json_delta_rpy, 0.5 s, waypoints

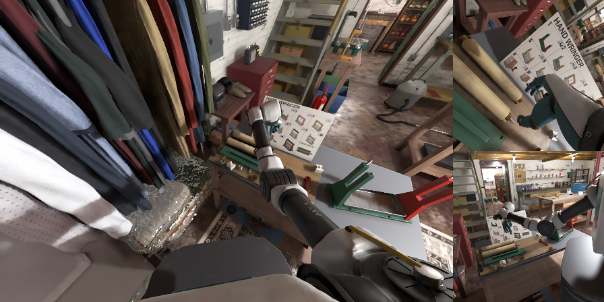R 626 -319 163, -20 -6 -98, 86 -50 -15, 56, tips 15 11 124, 24 82 126, 6 82 125, -10 40 66, -22 39 60. Base. Head -8 48. Camera 76 -15 723, 65 -9 -76, -14 -99 0

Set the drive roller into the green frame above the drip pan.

{"arm": {"position": {"x": 0.1, "y": -0.3, "z": -41.7}, "rotation": {"roll": -0.1, "pitch": -0.1, "yaw": 0.0}, "index": {"index_x": 0.0, "index_y": 0.2, "index_z": 0.0}, "middle": {"middle_x": 0.0, "middle_y": 0.2, "middle_z": 0.0}, "ring": {"ring_x": 0.0, "ring_y": 0.0, "ring_z": -0.2}, "little": {"little_x": 0.6, "little_y": 0.0, "little_z": -0.3}}, "base": {"forward": 0.0, "left": 0.1, "turn_left": 0.0}}
